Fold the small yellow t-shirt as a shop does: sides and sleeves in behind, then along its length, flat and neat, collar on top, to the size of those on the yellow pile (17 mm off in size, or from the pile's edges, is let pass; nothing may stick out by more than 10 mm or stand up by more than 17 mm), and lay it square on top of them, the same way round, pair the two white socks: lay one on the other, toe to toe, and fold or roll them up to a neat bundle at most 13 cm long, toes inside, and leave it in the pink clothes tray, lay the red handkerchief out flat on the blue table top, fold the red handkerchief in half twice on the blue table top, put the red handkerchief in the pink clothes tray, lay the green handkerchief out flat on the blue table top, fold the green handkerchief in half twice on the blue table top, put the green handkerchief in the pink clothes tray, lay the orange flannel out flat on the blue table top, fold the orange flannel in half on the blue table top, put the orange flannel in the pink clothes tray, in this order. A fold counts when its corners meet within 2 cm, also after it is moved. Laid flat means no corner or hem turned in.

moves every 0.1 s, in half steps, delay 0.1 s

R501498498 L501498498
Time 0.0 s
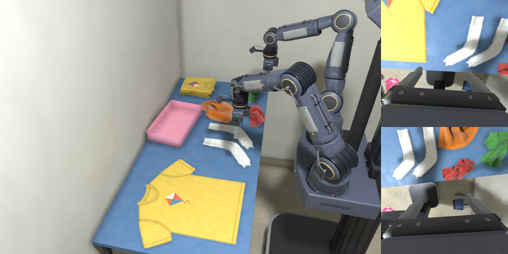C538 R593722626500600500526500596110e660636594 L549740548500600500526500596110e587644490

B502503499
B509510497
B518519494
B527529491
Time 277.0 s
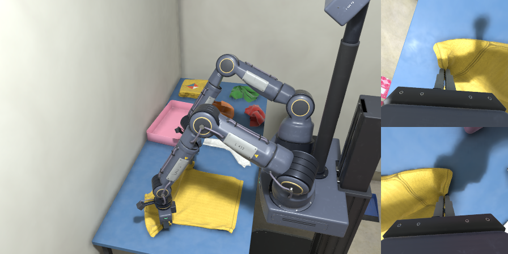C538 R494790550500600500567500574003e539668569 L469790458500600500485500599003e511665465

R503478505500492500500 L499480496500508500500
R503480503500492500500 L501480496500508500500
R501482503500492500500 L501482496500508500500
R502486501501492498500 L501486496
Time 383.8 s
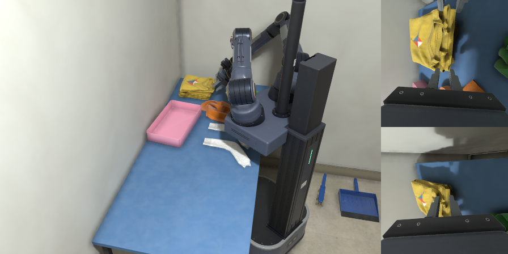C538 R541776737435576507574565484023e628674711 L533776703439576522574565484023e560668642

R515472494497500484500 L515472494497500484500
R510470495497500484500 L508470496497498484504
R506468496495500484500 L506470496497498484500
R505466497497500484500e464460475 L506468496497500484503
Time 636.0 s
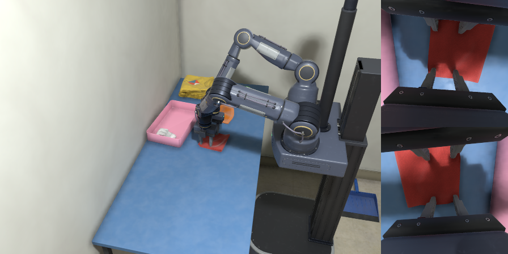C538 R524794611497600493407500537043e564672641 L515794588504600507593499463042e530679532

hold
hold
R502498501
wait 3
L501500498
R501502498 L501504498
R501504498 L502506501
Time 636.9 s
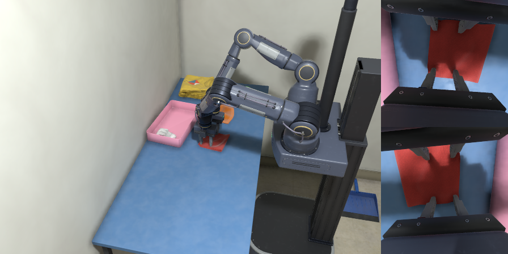C538 R524794612497600493407500537043e564672641 L514794587504600507593499463042e530679532

R502504501 L502506501
R502504501500500500497 L502504501
R503504499 L503504499
R501504498 L503506499
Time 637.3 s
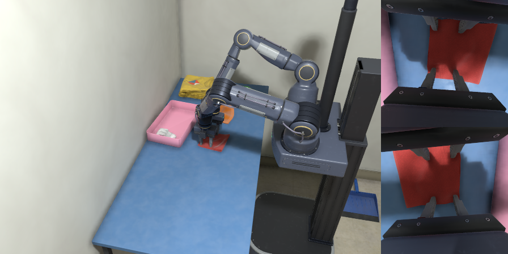C538 R524795612497600492407500537043e564673641 L514795588504600507593499463042e530680532

R501504498500500500496
R501504498500500500490 L503506499500500500500
R503504499500500500503
L503504499
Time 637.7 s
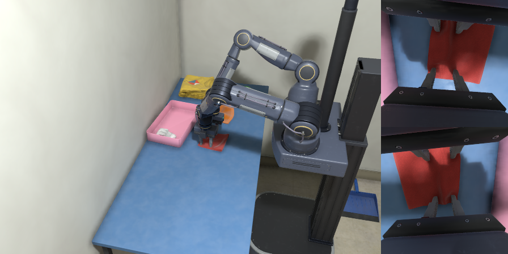C538 R524795611497600493407500537033e564673641 L514795588503600507593500463042e530679533

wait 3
R503504499
hold
hold
R503504499500500500497 L503504499501500498497
hold
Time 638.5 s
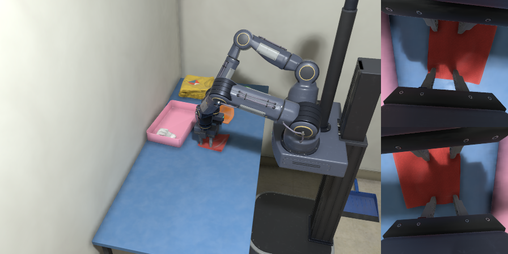C538 R524795611497600493407500537042e564673641 L514795588503600507593500463042e530680533

R504504499 L504506499500500500497
L504504499500500500497
L505504497499500497497
hold
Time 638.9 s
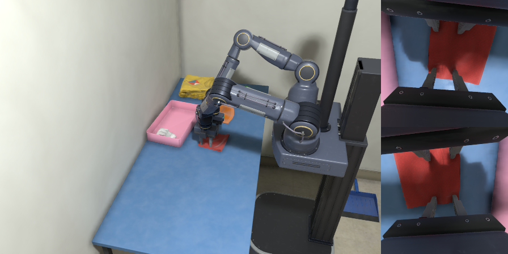C538 R524795611497600493407500537039e564673641 L514795588503600508593500463038e530679533

hold
hold
L505506497
hold
L505506497500500500503
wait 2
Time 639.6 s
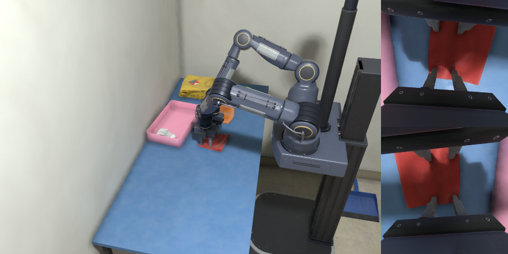C538 R524795611497600493407500537039e564673641 L514795588503600508593500463036e530679533

L503504497
L503504497499500497503
L503506499499500497497
hold
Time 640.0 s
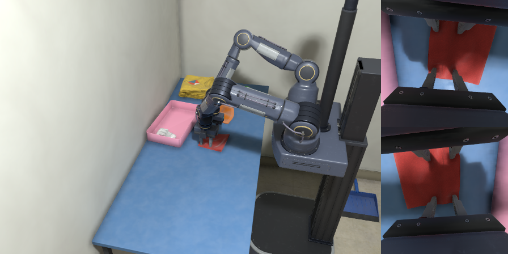C538 R524795611497600493407500537039e564673641 L514795588503600507593500463039e530680533

hold
L505504497
hold
hold
L503506497
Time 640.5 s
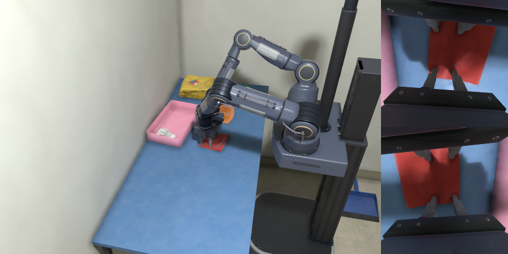C538 R524795611497600493407500537039e564673641 L514795588503600507593500463036e530679533

L503506497500500500503
hold
hold
L505504497
L505504497499500497497
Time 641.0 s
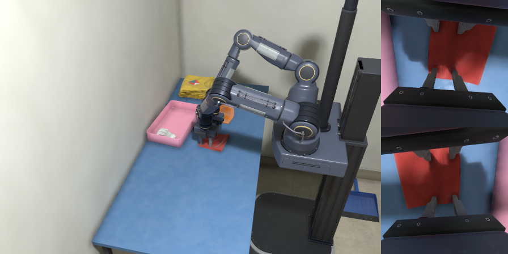C538 R524795611497600493407500537039e564673641 L514795588503600507593500463039e530679533

hold
L503506497
L503506497501500498509
hold
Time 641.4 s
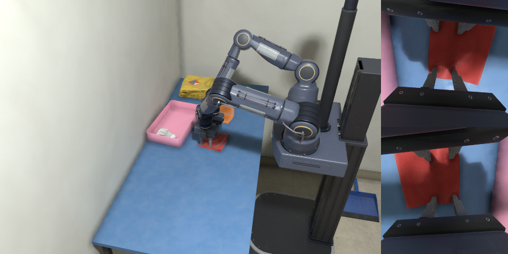C538 R524795611497600493407500537039e564673641 L514795588503600507593500463036e530679533

R503506499
hold
R504504499
hold
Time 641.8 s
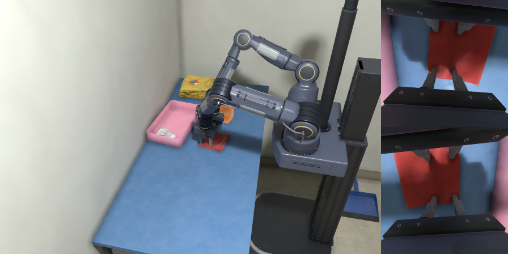C538 R524795611497600493407500537039e564673641 L514795588503600508593500463038e530679532

hold
hold
L503504497
hold
hold
L503506499
hold
hold
L503504497
hold
hold
L503506499
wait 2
L503504497
R503506499500500500497 L503504497498500499497
L503506497
R504504499
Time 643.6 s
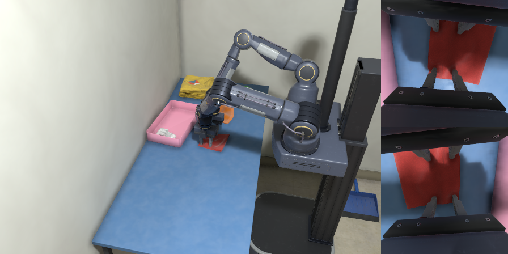C538 R524795611497600493407500537039e564673641 L514795588503600507593500463038e530679533

hold
R504504499500500500497 L505506497
hold
R503504499 L505504497
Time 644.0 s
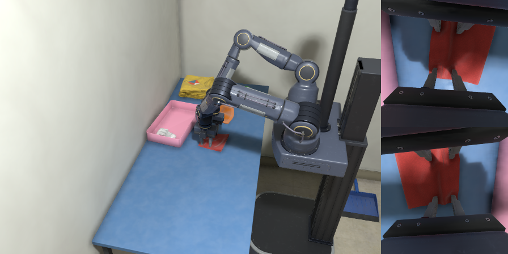C538 R524795611497600493407500537033e564673641 L514795588503600507593500463035e530679533

hold
L505506497
hold
R503504499500500500503
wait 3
R504504499500500500497
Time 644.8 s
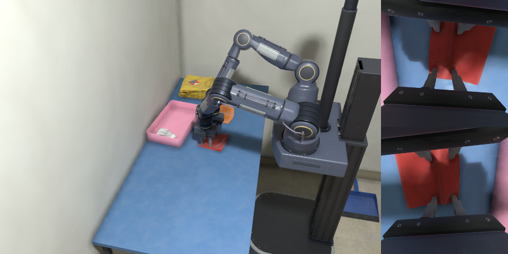C538 R524795611497600493407500537036e564673641 L514795588503600507593500463035e530679533

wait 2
R503504499500500500509
L505504497
hold
L505506497
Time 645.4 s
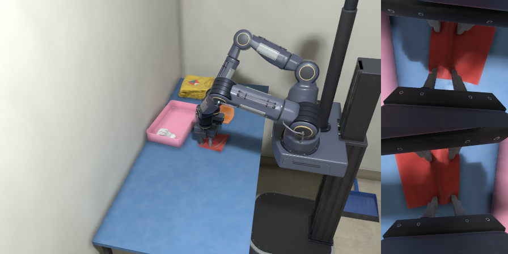C538 R524795611497600493407500537035e564673641 L514795588503600507593500463035e530679533

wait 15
L505504497
hold
L505506497
hold
hold
hold
hold
hold
hold
hold
hold
hold
hold
hold
R503506499500500500497 L505504497501502498496
R504504499
L505506497
hold
R503504499499500502497 L505506497499500497497
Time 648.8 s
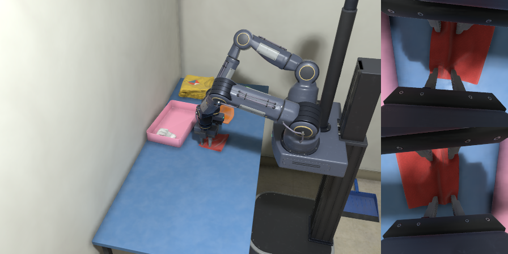C538 R524795611497600493407500537032e564673641 L514795588503600508593500462032e530679533

hold
R503504499500500500497 L506506496500500500497
hold
R503504499500500500497 L506506496499500497497
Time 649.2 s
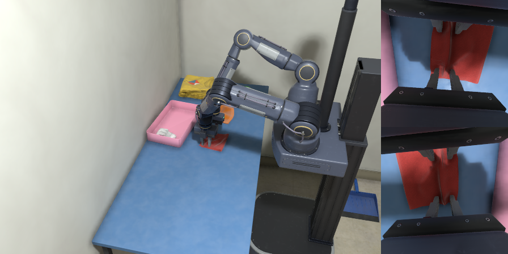C538 R524795611497600493407500537027e564673641 L515795588502600508593501462026e530679533

hold
R504504499500500500497 L505506497499500497497
hold
R503504499500500500497 L508506496500500500497
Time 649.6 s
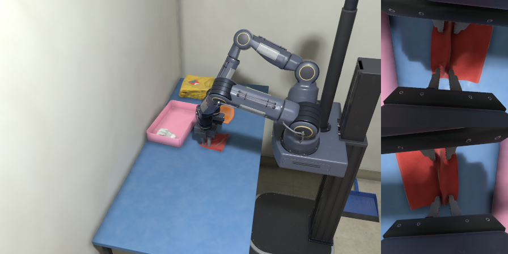C538 R524795611497600493407500537021e564672641 L515795588503600507593500462021e530679533

hold
R504504499500500500497 L508504496499500497497
hold
R504504499500500500497 L505506497501500498497
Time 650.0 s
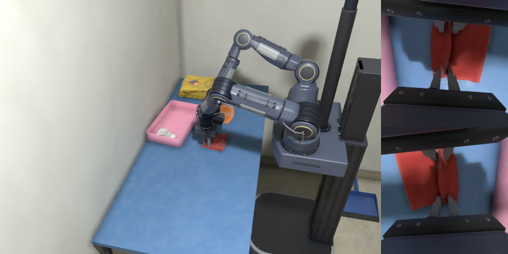C538 R525795611497600493407500538016e564672641 L515795588503600507593500462015e530679533

hold
R503504499500500500493 L506506496498500499494
R503504499500500500493 L506506496498500499494
R503504499499500502495 L505506497498500499495
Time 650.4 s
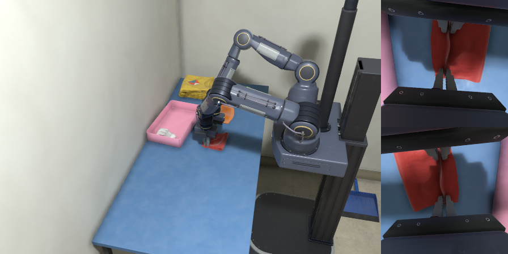C538 R525795611497600493407500538003e564672640 L515795588503600507593500462004e530679533

hold
L505506497501500498500
hold
hold
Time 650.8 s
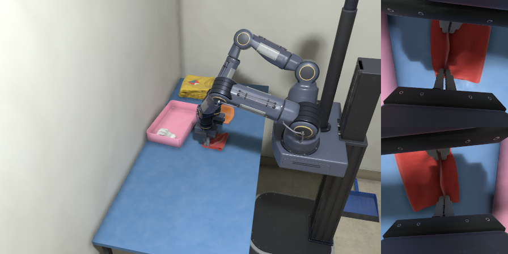C538 R525795611496600493407500538002e564672640 L515795588503600507593500463002e530679533

L503504497
hold
R503502499 L503506497
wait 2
R503500499 L503504497
R503498499 L503500497
R503492499 L503496497
R503488499 L503490497
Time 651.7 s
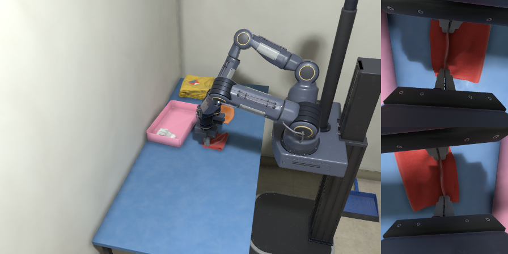C538 R525794611497600493407500538002e564672640 L515795587504600507593499462002e530679532

R503484499 L503486499
R503484499501500498500 L503484499
R503484499 L503484499
R501486498 L502486501
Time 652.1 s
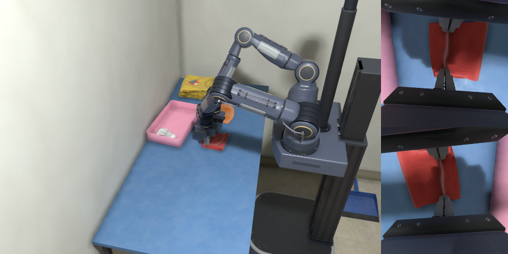C538 R525792611497600493407500538002e565669641 L516792587504600507593499463002e530676531

R503488499 L502490501
R502492501 L502492501
hold
hold
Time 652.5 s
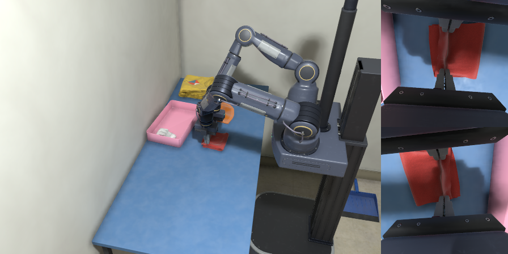C538 R525790611497600493407500538002e566668641 L516790587504600507593499462002e530675531

R501498498
L501498498
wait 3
R503504499 L503502497499500502500
R505508497 L505506497
R505510497 L505508497
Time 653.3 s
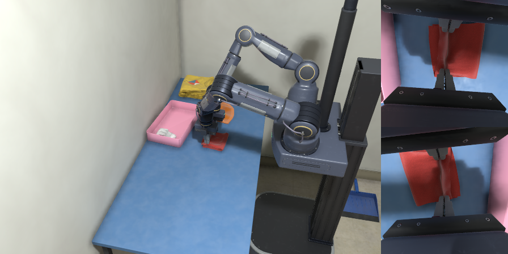C538 R525791611497600493407500538002e565669641 L516791587503600507593500462002e531675532

R503512497 L504510495
R503514497 L502512494
R503514499500500500538 L502512494500500500538
R500510500 L498508499
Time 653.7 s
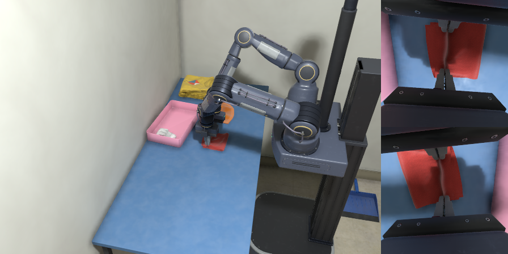C538 R526794611498600493407500538002e564671640 L516793586503600507593500462002e530677532

R498506499500500500539 L496506501500500500539
R500496500 L497496501
R503488497500500500530 L504488499499500502516
R508482496 L507480498
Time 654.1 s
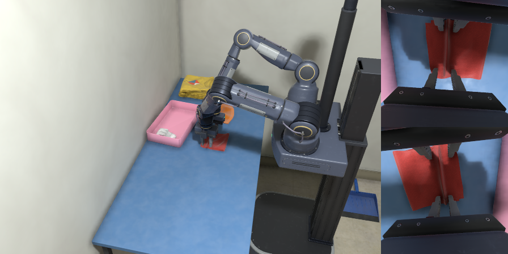C538 R525794611498600493407501538033e564671640 L515794587503600507593500463042e530677532

R508480496 L508480496
R508480496 L508480494
R510482495 L510484495
R512484496 L510484495
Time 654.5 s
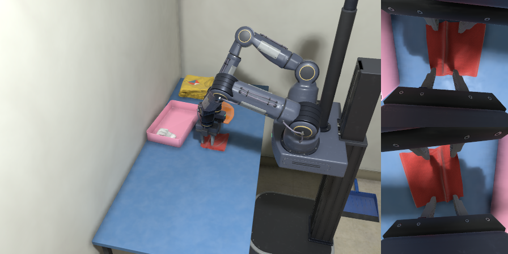C538 R527790610498600493407501538042e566667640 L517790586502600507593500462042e531673531

R512484496 L512484496
R512486496 L514486496
R513488494 L512488496
R510492495 L510490495
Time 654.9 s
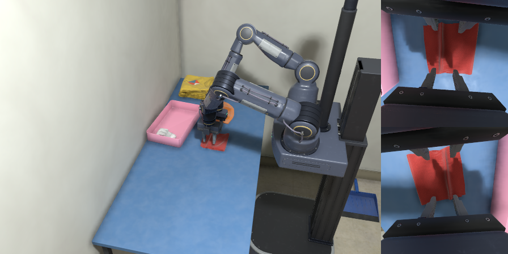C538 R529788609498600493407501538042e567664640 L519787585502600507593500462042e532670531

R508494496 L508494496
L505496497
hold
R503498499
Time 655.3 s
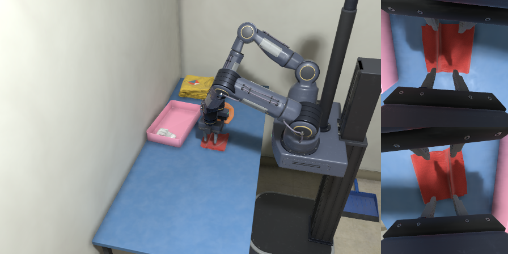C538 R530787609498600493407501538042e567663639 L520786585502600507593500462042e533669530

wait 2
R508498496 L509500497
R516498495499498502500 L519500494500498500500
R526500492499494502500 L529498489500496500500
R533500490500492500497 L537498485502494501497
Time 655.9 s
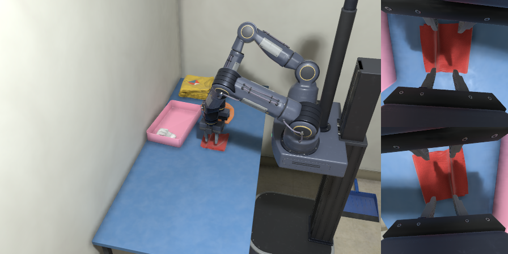C538 R532787608497600492407500537042e568662639 L523786584502600507593500463042e534667531

R537502489500492500500 L542502482502492501500
R537504489499494502500 L543504485500492500500
R535508489501494503500 L541508486499492502500
R535512489502494501500 L541514486499494502500
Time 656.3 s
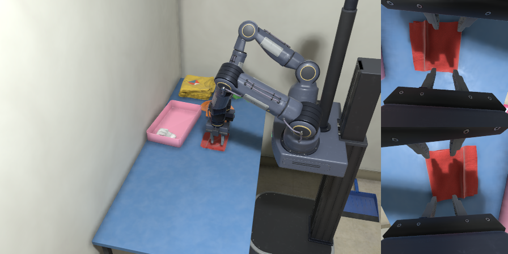C538 R539787606497600492405499532039e568659635 L531787581502600508595501469039e537663534

R528520491500496500500 L531522489
R522528492500498500500 L523528493500498500500
R514528496 L512526496
R507520498 L508520496
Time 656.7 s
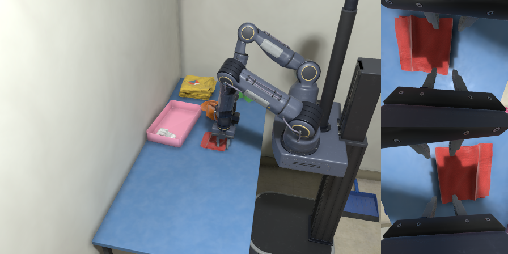C538 R544792604497600492404499529039e565661630 L537792579501600508596502471039e538664540

R503510499 L503510499
L502502501
hold
hold
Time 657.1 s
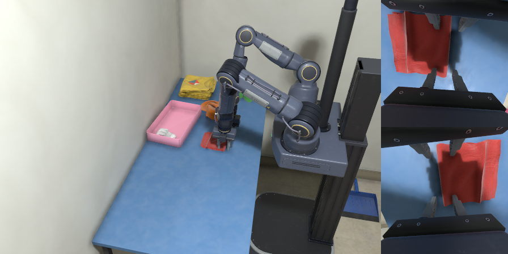C538 R545795604497600493404499529039e564662629 L537794579501600508596502471039e538665541

hold
R501500498 L501502498
R501502498 L501504498
R501504498 L503504499
R502504501 L502504501
L502504501
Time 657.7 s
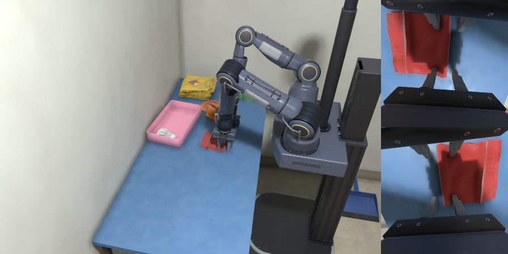C538 R545795604497600493404499529039e563663629 L537795579501600508596502471039e538665541

R503504499 L500504500
L500504500
L502506501
R503502499500500500500
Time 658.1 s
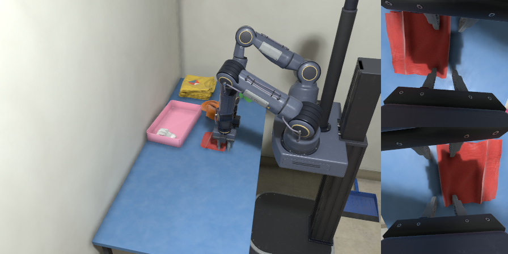C538 R545795604496600493404499529039e563663628 L537795579500600508596502471038e538666542

L503504499500500500500
R503504499
hold
hold
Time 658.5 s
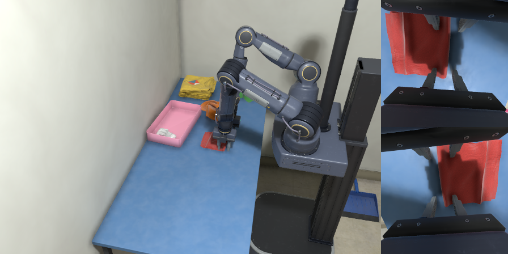C538 R545795604496600493404498529039e563663628 L537796579500600508596503471039e538666542

R500504500500500500497 L501502498500500500497
L500504500
R500502500500500500493 L498504499500500500493
R497502501 L498504499
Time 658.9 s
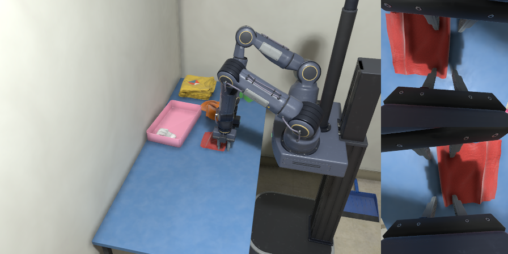C538 R544795604495600493404498529032e563663627 L536796579499600508596503471032e539665543

R497504501500500500496 L498504499501498498496
L498502499
R500502500500500500497 L498504499500500500496
R497504501 L498504499
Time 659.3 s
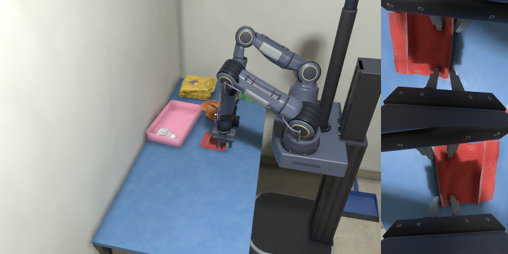C538 R543795604495600493404497529024e563663628 L536795579499600508596503471024e538666542

R497504501500500500496 L498504499500500500497
R497502501
R499504502500500500497 L498504499500500500496
R497504501 L498504499
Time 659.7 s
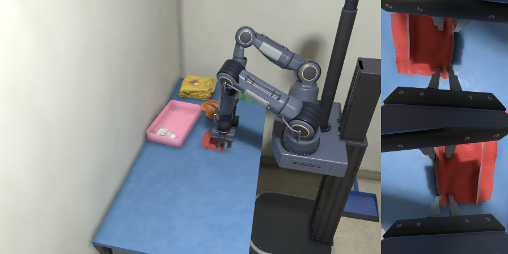C538 R543795604495600493404497529018e563663628 L535795579499600508596503471018e538666542

R499504502500500500496 L496504499500500500495
R497504501 L496504499
R497504501500500500493 L497504501502500501493
R497504501500502500493 L497504501502500501493
